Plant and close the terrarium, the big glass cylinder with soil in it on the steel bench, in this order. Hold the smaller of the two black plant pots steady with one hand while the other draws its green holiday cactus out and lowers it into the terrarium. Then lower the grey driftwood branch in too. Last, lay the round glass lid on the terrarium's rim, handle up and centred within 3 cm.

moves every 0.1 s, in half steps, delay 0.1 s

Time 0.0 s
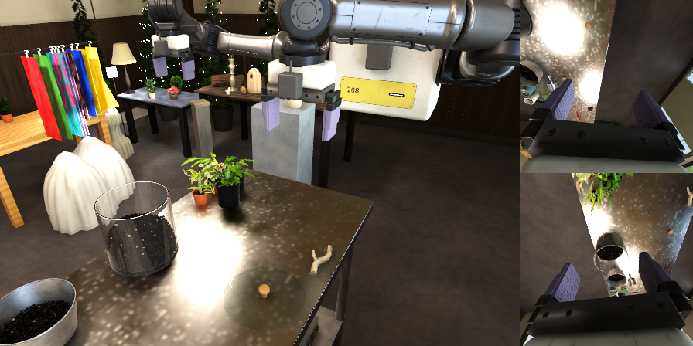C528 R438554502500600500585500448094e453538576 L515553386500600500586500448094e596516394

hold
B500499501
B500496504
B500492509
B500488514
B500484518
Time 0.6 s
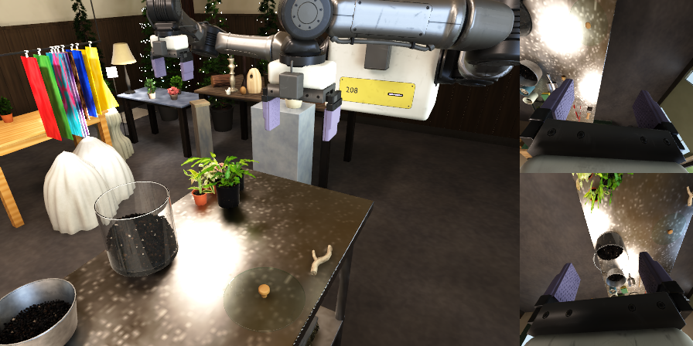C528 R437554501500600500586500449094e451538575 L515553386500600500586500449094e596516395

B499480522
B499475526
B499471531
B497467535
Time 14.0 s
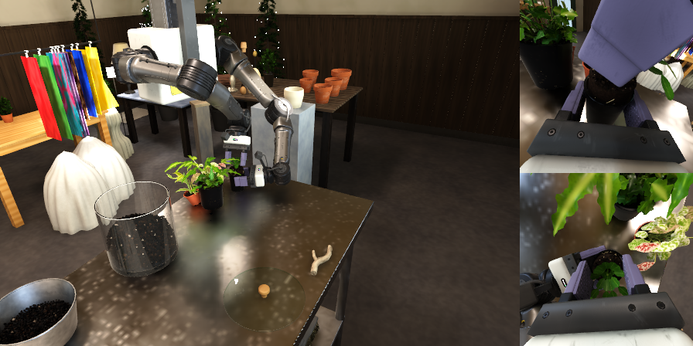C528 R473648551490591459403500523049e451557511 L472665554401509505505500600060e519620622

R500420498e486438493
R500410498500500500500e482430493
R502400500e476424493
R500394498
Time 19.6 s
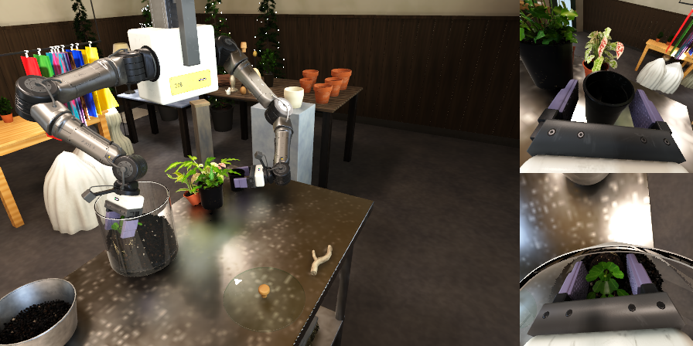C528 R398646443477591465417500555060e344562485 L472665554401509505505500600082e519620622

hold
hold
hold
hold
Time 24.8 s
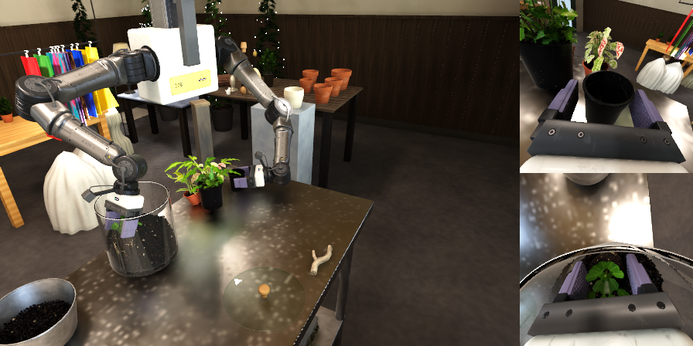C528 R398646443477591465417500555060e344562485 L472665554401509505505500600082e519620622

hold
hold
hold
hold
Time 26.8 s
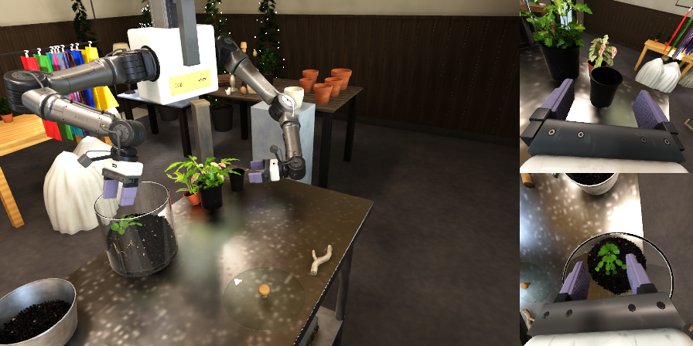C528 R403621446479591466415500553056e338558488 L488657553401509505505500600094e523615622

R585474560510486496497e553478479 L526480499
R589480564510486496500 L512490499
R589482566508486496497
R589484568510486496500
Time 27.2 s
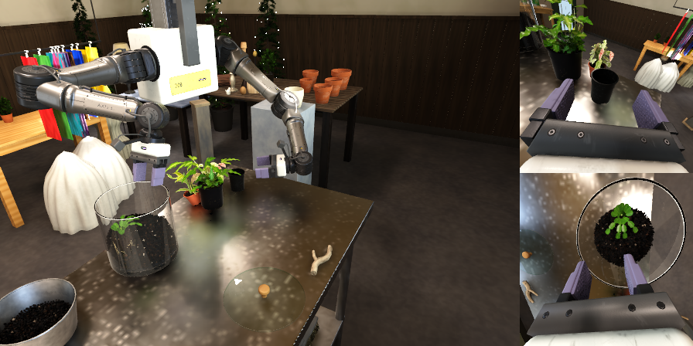C528 R422615459485594469410500544050e348554484 L493653552401509505505500600094e526612622

R589484566510486496497
R591484566510486496500
R591486566510486496497e584484488
R591488566510486498500e586484492 L500500500
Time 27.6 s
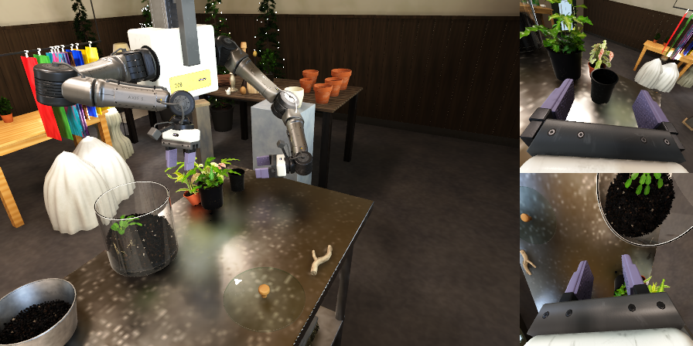C528 R445611476492597475405500532044e369551479 L493653553401509505505500600094e526612622

R591488566510486498497e592484498
R591488568510486498500
R589486566510486498500
R589490566510486498500
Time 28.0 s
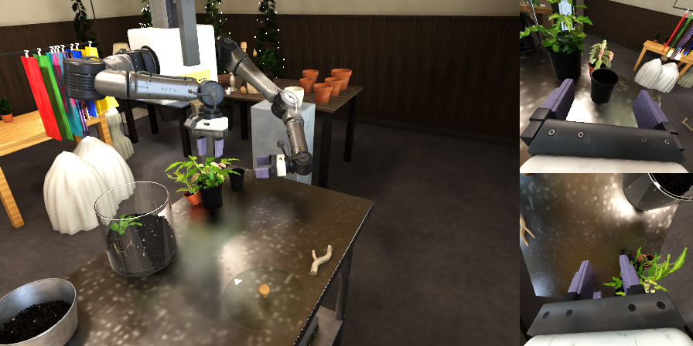C528 R462609489495598481403500523041e384548479 L493653553401509505505500600094e526612622

R589492568510486498500
R591492568510486498500e593498522
R589494566510486498500e587494526
R589494566510486498500
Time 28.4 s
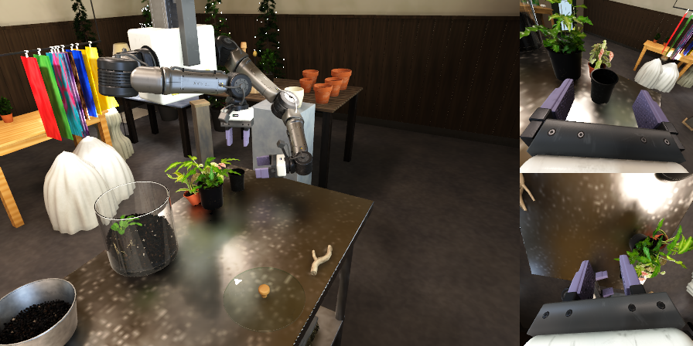C528 R483607503498599488401500513041e405548482 L493653553401509505505500600094e526612622

R589496568510486500500
R589498568510486500500
R589500566510486498500
R585506562508488498500e579508550
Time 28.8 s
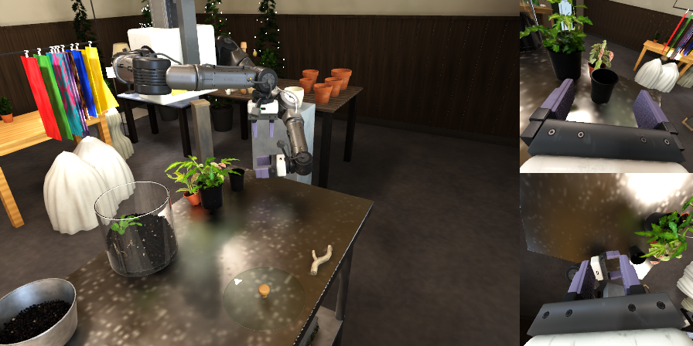C528 R503606518499600495400499502041e425550490 L493653553401509505505500600094e526612622

R579510558508490500500
R558508543
R537508528502498500500
R519504511
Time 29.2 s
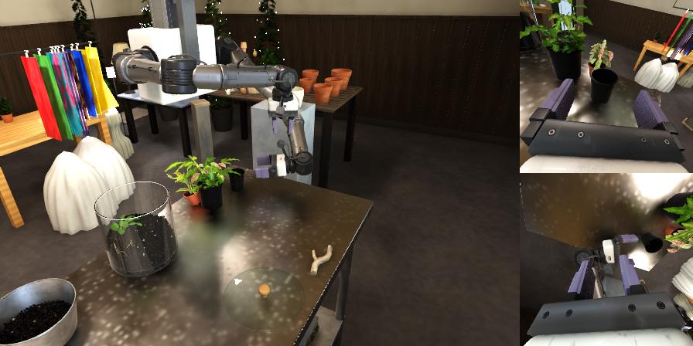C528 R518608529499600500400500496041e441552501 L493653553401509505505500600094e526612622

hold
hold
hold
B503501498
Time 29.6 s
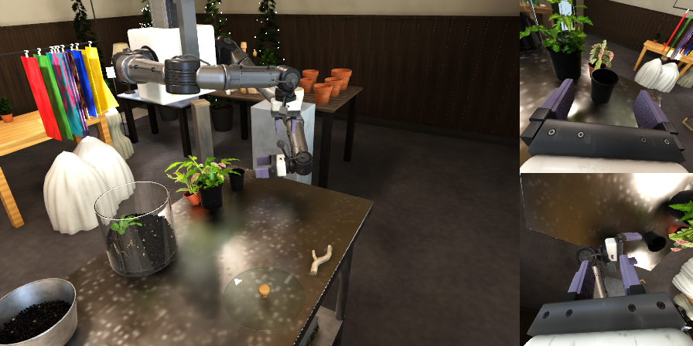C528 R519608530500600500400500496041e443553503 L493653553401509505505500600094e526612622

B510502494
B520503487
B530506480
B540509473
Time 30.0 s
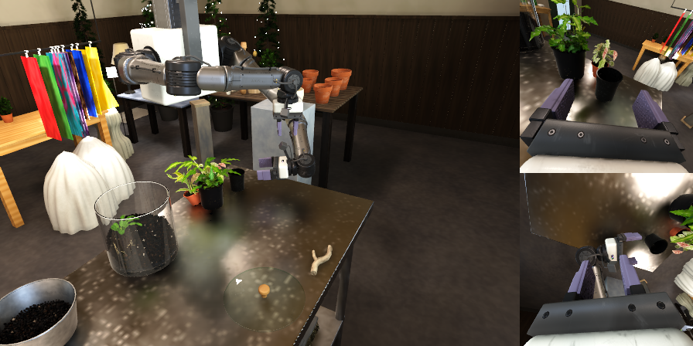C528 R522608524500600500400500499041e444553500 L496654547401509508508500600094e530612617

B548511468
B554514464
B559516461
B562519459
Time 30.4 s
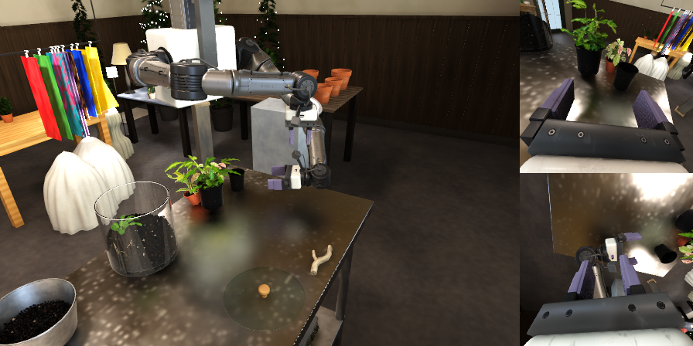C528 R531608502500600500400500509041e451553487 L508653528402509518518500598094e547612596

B562522458
B561523458
B558524459
B553525462
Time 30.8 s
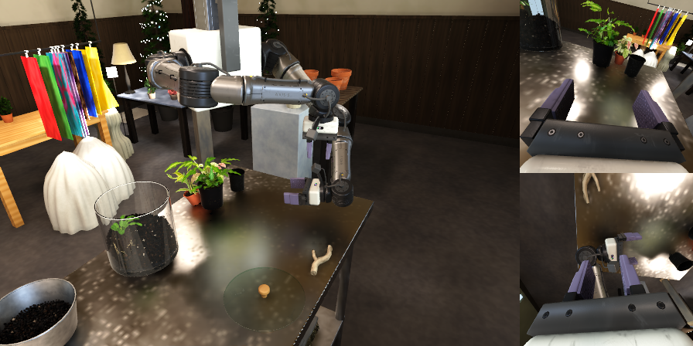C528 R542608476500600500402500522041e459553470 L522653504405509531531500595094e569612566

B547524466
B540521470
B532518476
B523514482
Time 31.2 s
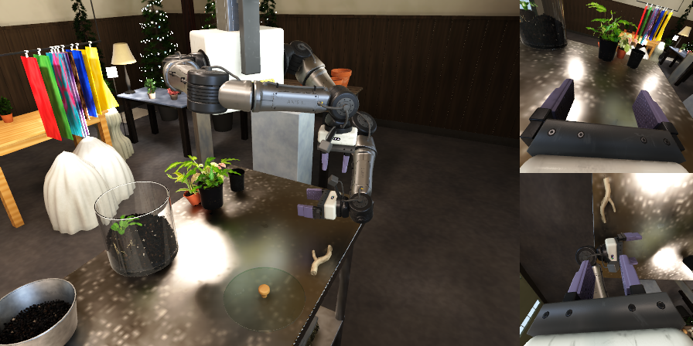C528 R549608456500600500405500531041e467553459 L532653486409509540540500592094e585612542

B514509489
hold
hold
hold
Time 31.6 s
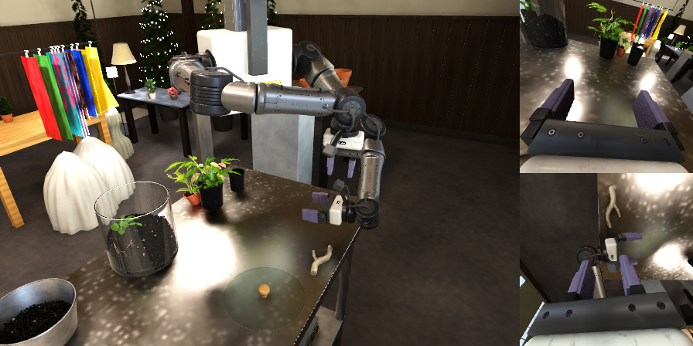C528 R550608452500600500406500534041e469553455 L534653482410509543543500590094e591612534

hold
hold
hold
hold
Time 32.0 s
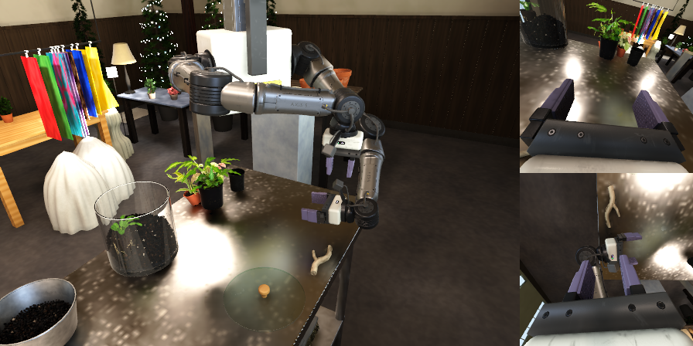C528 R550608452500600500406500534041e469553455 L534653482410509543543500590094e591612534

L480502507500502500500
L459504516500504500500
L429506529500508500500
R500504500 L410508536500510500500
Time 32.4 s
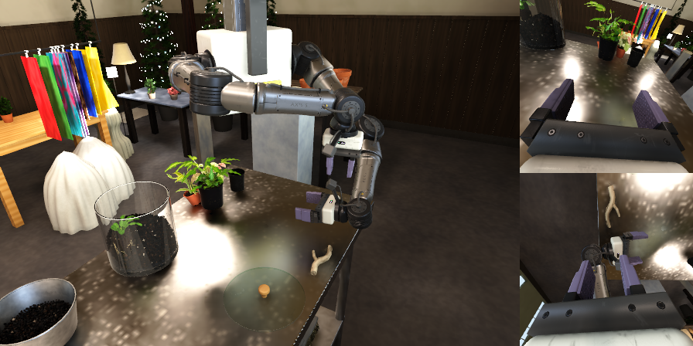C528 R550608452500600500406500534041e469553455 L528654485411509545545500589094e590613534

R498518500 L400508541500512500500
R498538500 L398508541500512500500
R498566498 L398508541500510500500
R498590498 L398508541500510500500e457516488
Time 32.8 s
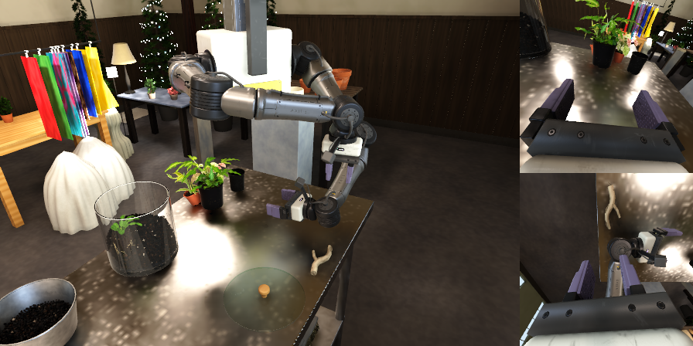C528 R550614452500600500406500534041e469556455 L506656494415509552553500585094e584618534

R496606498500502500500 L398508541500512500500e451514484
R496608496 L398510541500512500500e443518487
R496610496 L398510543500510500500e439520491
R496610498 L402510543500510500500e438518493
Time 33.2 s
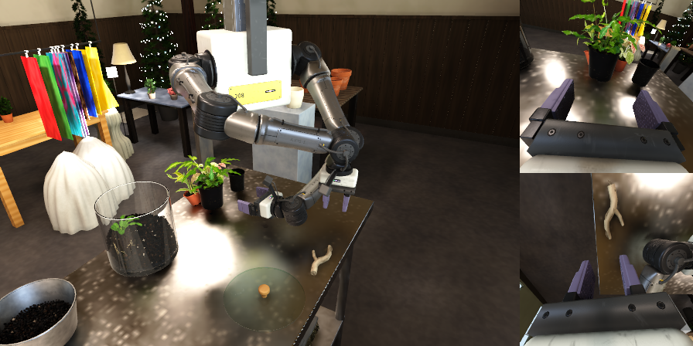C528 R549637451500600501406499535041e470568456 L483658504420509560560499580094e573622532

R496606498 L414514542e446518497
R496598498 L428516542500504500500
R498574500500502500500 L450514534
R500548500 L469510524
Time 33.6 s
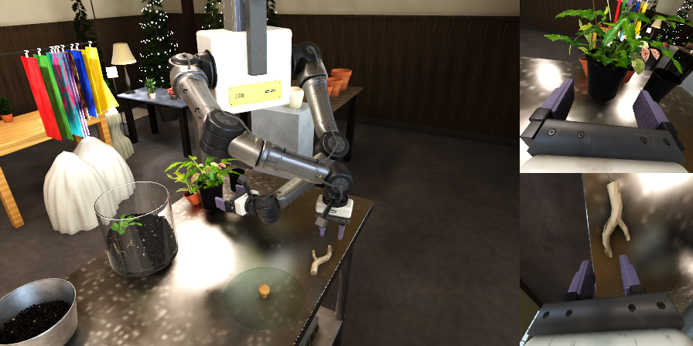C528 R548660451499600501406499535041e473582460 L465661513423509563564499577094e561626531

R500522496 L486506511
hold
hold
hold
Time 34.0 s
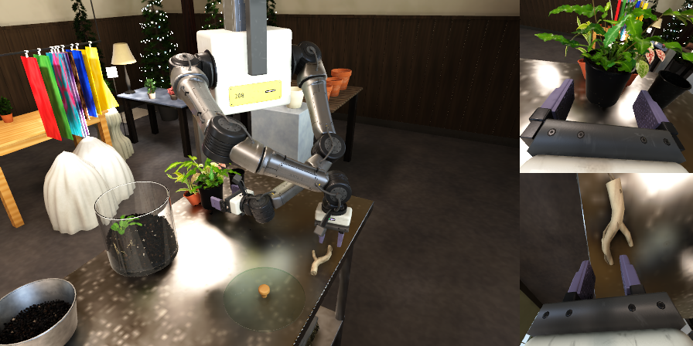C528 R548664450500600501407499536041e474586462 L462662515423509563564499577094e558627532

L498502504
L492504508
R500500500 L485508513
L479508517
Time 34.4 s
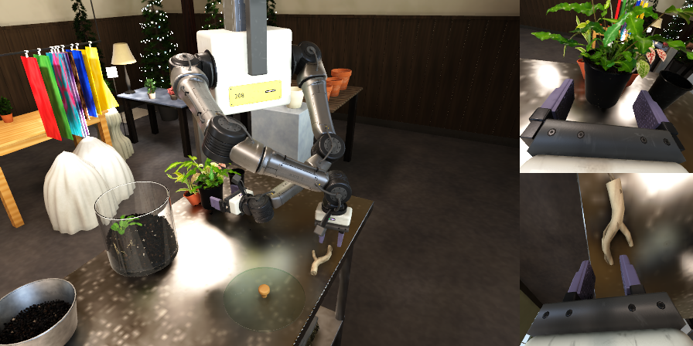C528 R548664450500600501407499536041e474586461 L461663516423509563564499577094e558628533

L477506517
L479504517
L481504515
L481504515
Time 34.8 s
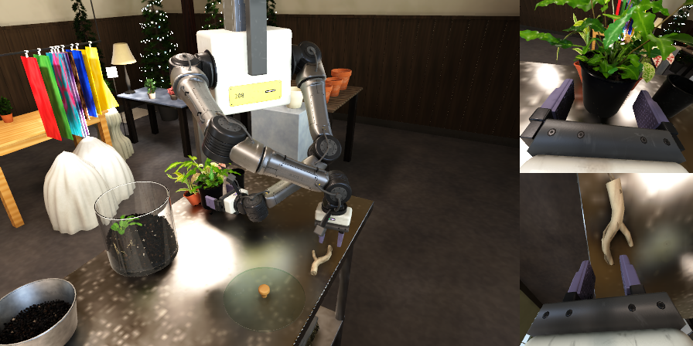C528 R548664450499600501407499536041e474586462 L457664520423509563564499577094e555630534

L483504515
L483502515
L486502511
L492502506
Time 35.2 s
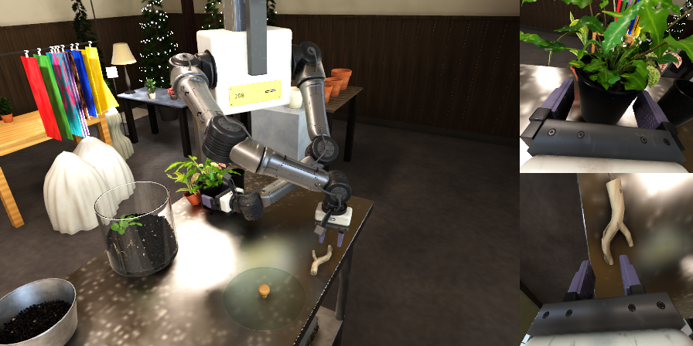C528 R548664450499600501407499536041e474586462 L453665524423509563564499577094e553631535

L496500502
hold
L500500500
L502500500500500500497
hold
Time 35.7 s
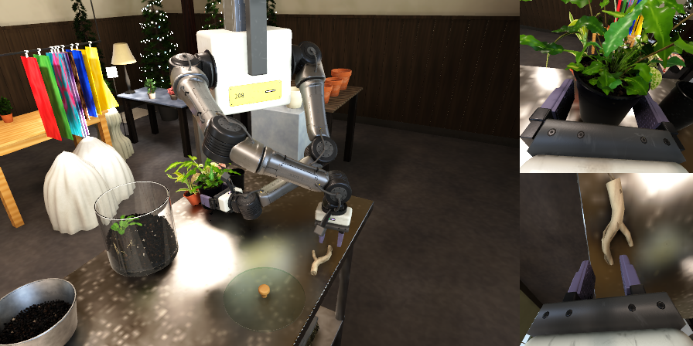C528 R548664450499600501407499536041e474586462 L452665524423509563564499577094e552631535

hold
hold
hold
L500500500500500500497
hold
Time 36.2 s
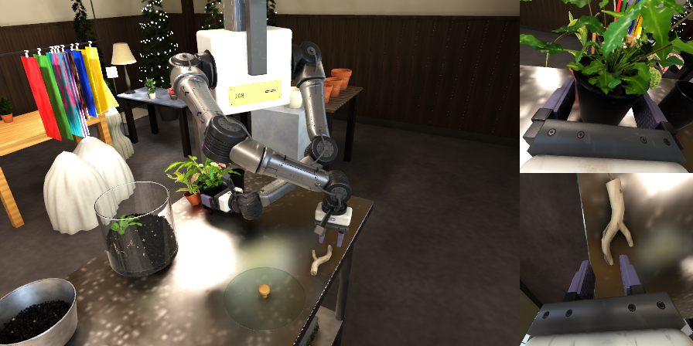C528 R548664450499600501407499536041e474586462 L452665524423509563564499577091e552631535

L498500500500500500497
hold
L500500500500500500497
hold
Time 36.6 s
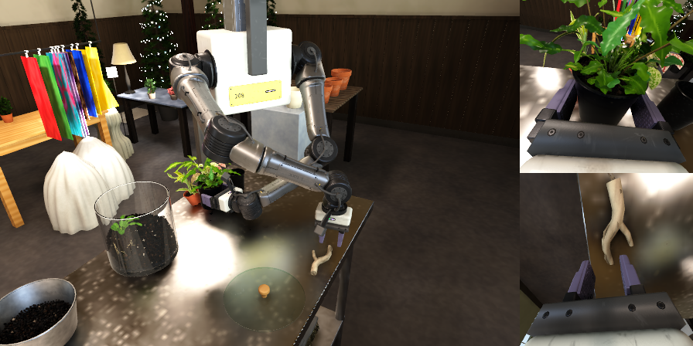C528 R548664450500600501407499536041e474586461 L452665524423509563564499577085e552631535

hold
hold
L500500500500500500497
L500500500500500500496
L500500500500500500508
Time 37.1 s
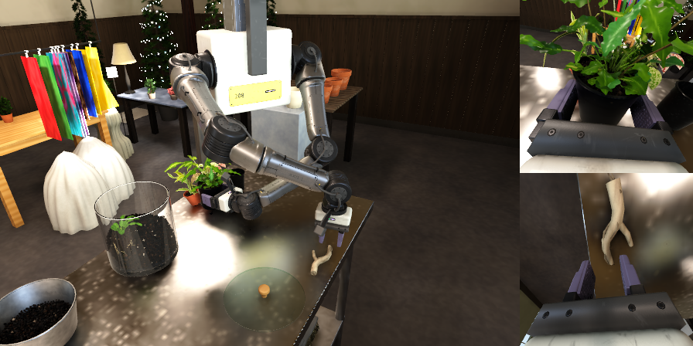C528 R548664450499600501407499536041e474586462 L452665524423509563564499577084e552631535

hold
hold
hold
hold
L500500500500500500508
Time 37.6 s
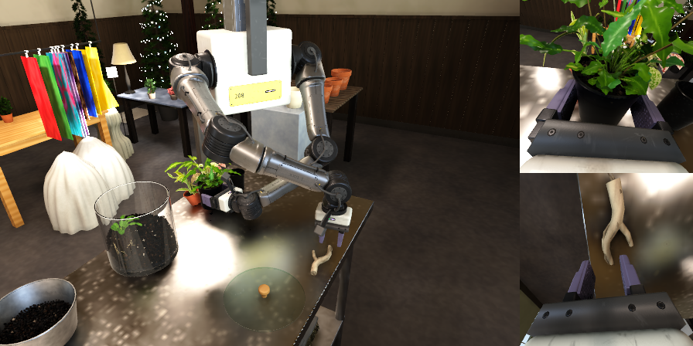C528 R548664450499600501407499536041e474586461 L452665524423509563564499577085e552631535

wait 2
L502500500
L506500500500504500500
L514500501500506500500
L518500501500508500500
L520500503500510500500
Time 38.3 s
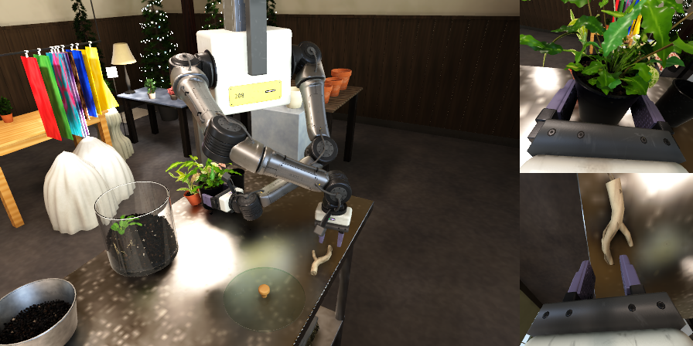C528 R548664450499600501407499536041e474586462 L453665524425509565565499576085e553631535

L518500503500510500500
L520500503500510500500
L522500503500512500500
L520500501500512500500
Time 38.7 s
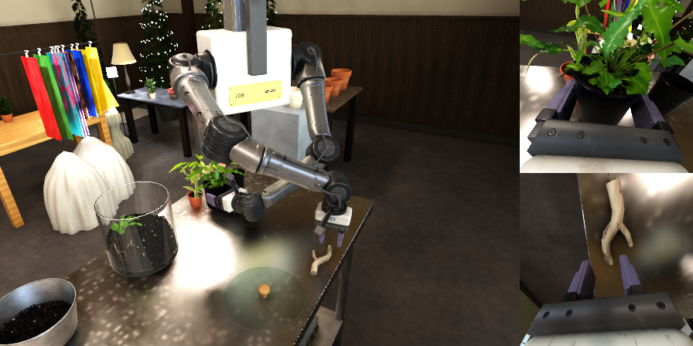C528 R548664450499600501407499536041e474586462 L458665525430509571572500570085e554629533

L520500501500510500500
L520500503500510500500
L520500503500510500500
L518500503500510500500
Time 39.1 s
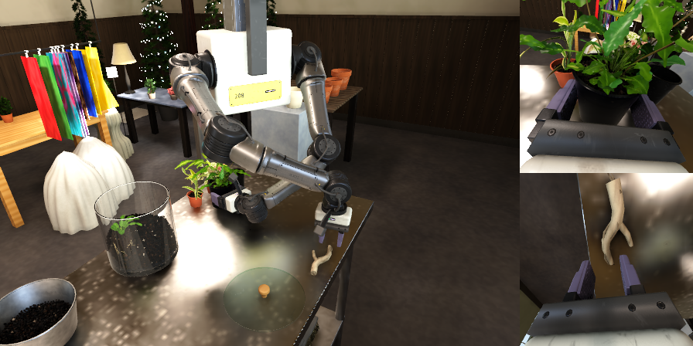C528 R548664450500600501407499536041e474586462 L462665525436509576576500564085e554628532

L518498501500510500500
L514498501500508500500
L508500502500504500510
hold
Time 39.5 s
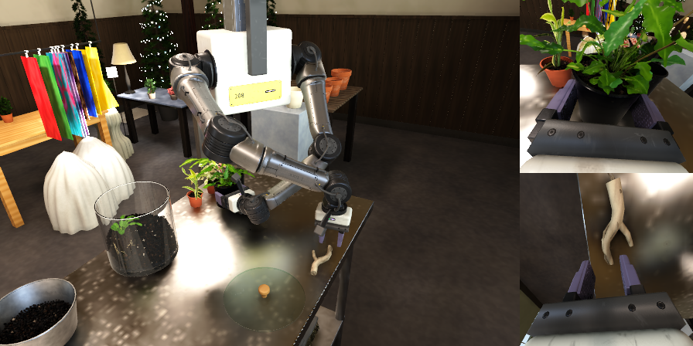C528 R548664450500600501407499536041e474586462 L466665526441509580581500559085e555627531

L502498500
hold
L500500500
hold
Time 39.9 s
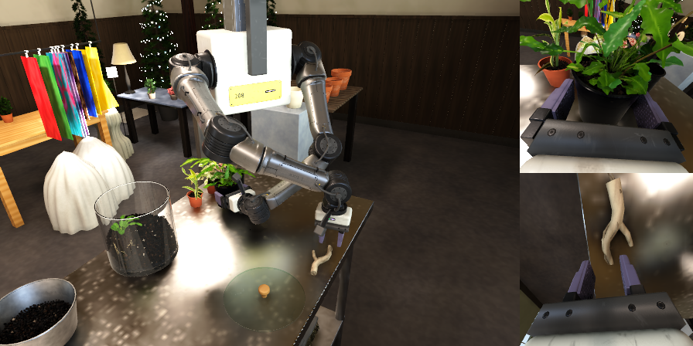C528 R548664450500600501407499536041e474586462 L467665526442509581581500559094e555627531

hold
hold
R500508502e504498502 L506498492
R500516504 L513498481
R502528506 L523496469
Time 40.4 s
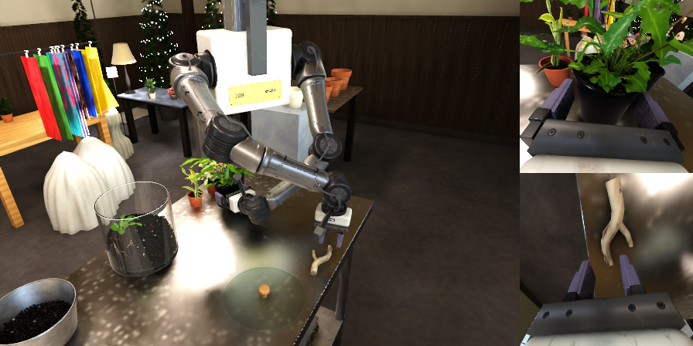C528 R548666451499600501407499536041e474586462 L468664524442509581581500559094e555627531

R502538506 L532494460
R500540504 L546488454500498500500e519478481
R500536502 L560486451500492500500
R502528500 L578484462500484500500
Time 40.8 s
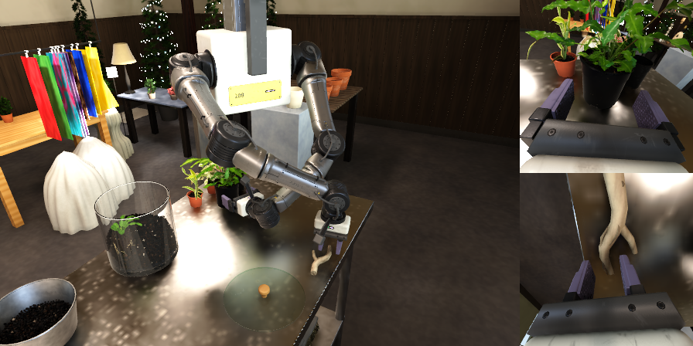C528 R548673452499600501407499536041e476590464 L476662515441509580580500560094e557624528

R502518502 L595482479500476500500
R502508502 L603482487500472500500
R500502500 L607482487500470500500
L605482487502468500500e605480555
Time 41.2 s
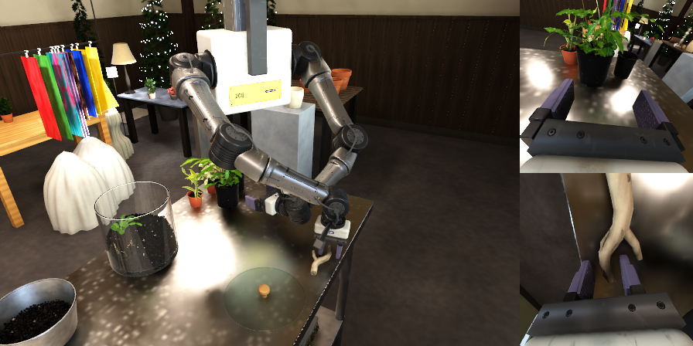C528 R549677452500600501407499536041e477593466 L497659510427510567568500574094e577621533

L604482489502468500500
L604482489500470502500
L600482489500472502500
L578486492500478500500
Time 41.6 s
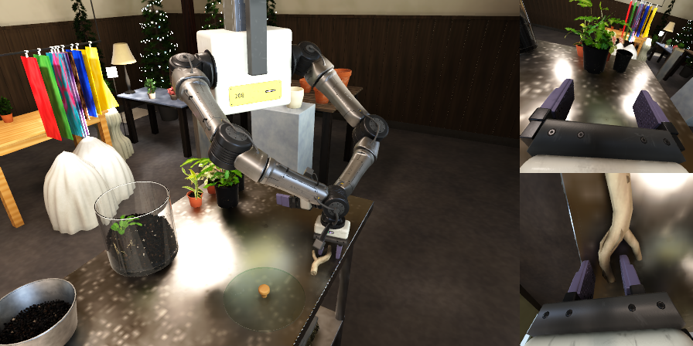C528 R548677452500600501407499536041e477593466 L523654507411509546546500589094e602615549

L552492493500486500500
L524496497
L506500500500498500500
hold
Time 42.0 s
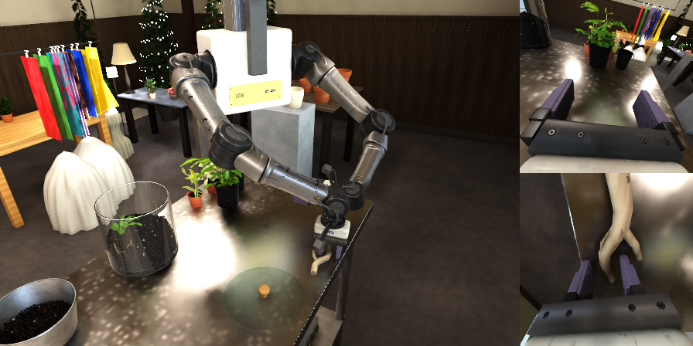C528 R548677452500600501407499536041e477593466 L530653506409509540540500592094e606614553

R500500500500500500495
hold
hold
hold
R500500500500500500495
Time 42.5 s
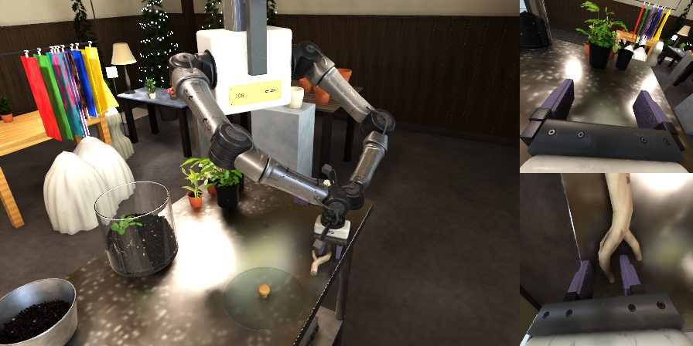C528 R548677452500600501407499536036e477593466 L530653506409509539539500592094e607614553

hold
R500500500500500500495
hold
R500500500500500500495
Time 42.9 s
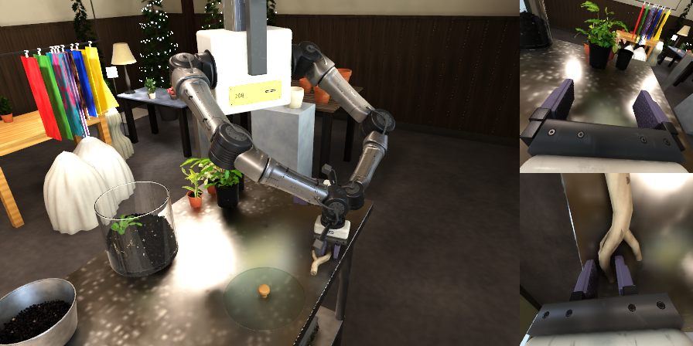C528 R548677452500600501407499536028e477593466 L530653506409509539540500592094e606614553

hold
R500500500500500500495
hold
R500500500500500500495
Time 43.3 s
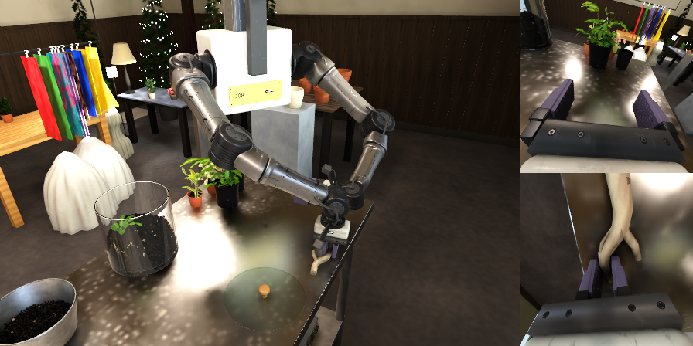C528 R548677452500600501407499536018e477593466 L530653506409509539540500592094e606614553

hold
hold
hold
R500488500500500500495
R496474500
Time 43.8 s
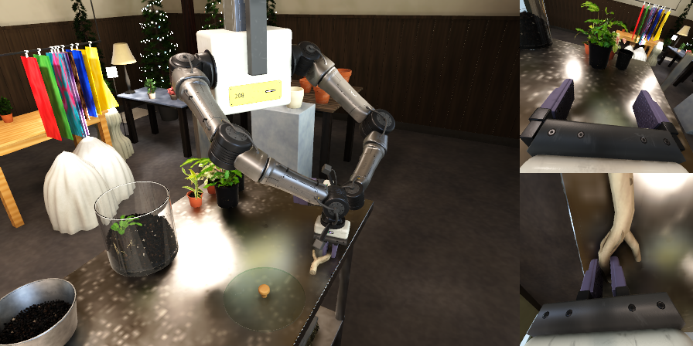C528 R548677452499600501407499536016e477593466 L530653506409509539540500592094e606614553

R484454499500504500500
R470438501500508500500e456450462
R448430503500512500500
R428430503500516500500
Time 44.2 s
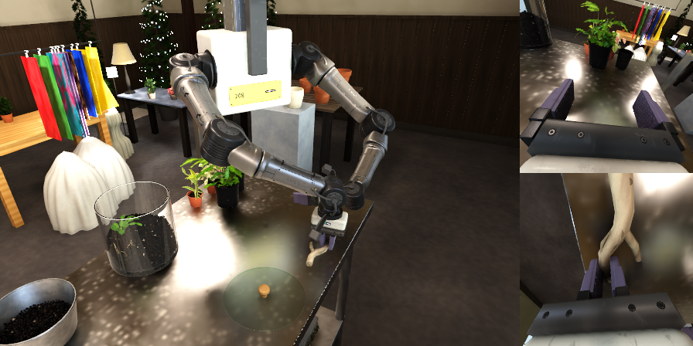C528 R545667452500600500408500538016e471587460 L530653506409509539540500592094e607614553

R414432506502518500500
R410438506502518502500
R408440504500518502500 L500500500
R408442506500518500500e405452483
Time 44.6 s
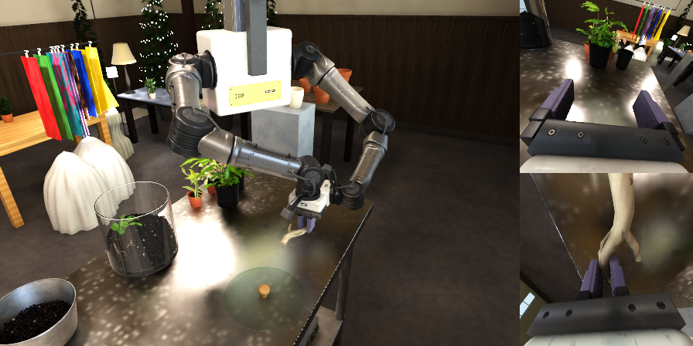C528 R527652453500600500413500550016e452576452 L530653506409509539539500592094e607614553

R406446507502520500500 Le500494496
R404448507502520502500
R402448507502520502500
R402450507500518502500
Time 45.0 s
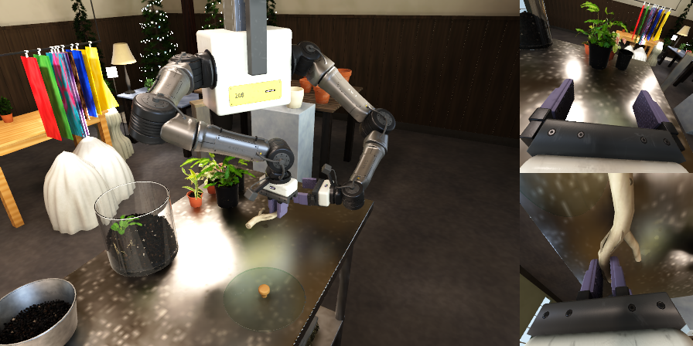C528 R505638455500600500423500563016e424564450 L530653506409509539539500592094e607613553

R402452505500518502500
R402454505502520500500
R400454507502520500500
R398456507500518502500
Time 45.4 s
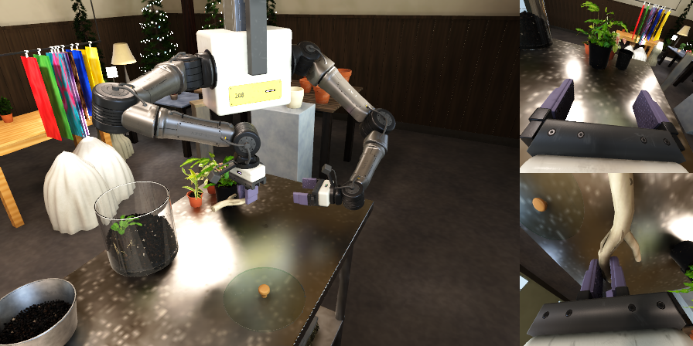C528 R486629456500600500431500573016e407560454 L530653506409509539539500592094e607613553

R400458507500518502500
R398460507500520500500
R398462507500520500500
R396466505500518502500
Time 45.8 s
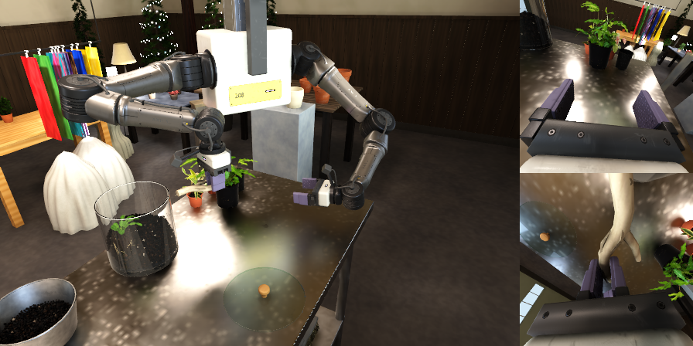C528 R464619458501600500443500582016e384557466 L530653506409509539539500592094e607613553

R398470505502518502500
R396472507502520500500
R394478507500518500500
R396488507500518502500
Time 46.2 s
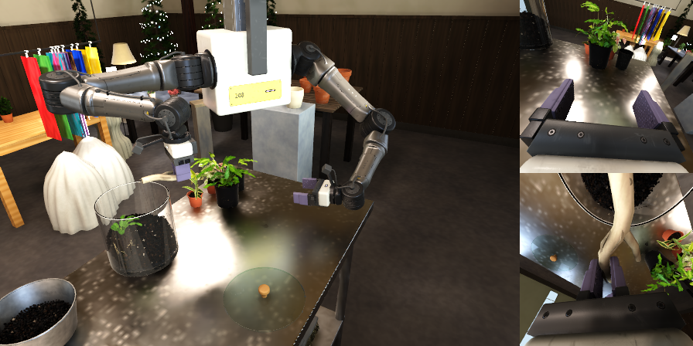C528 R440612459501600500456500590016e363558485 L530653506409509539539500592094e607613553

R404504507500516502500
R416520506500512502500e462522582
R442526503500508500500
R470524501
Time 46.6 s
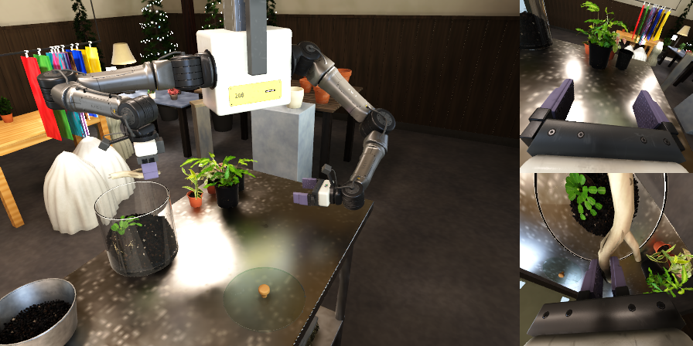C528 R419613461500600501466499594016e351561506 L530653506409509539540500592094e607613553

R488514501
R496504498
hold
R500500500
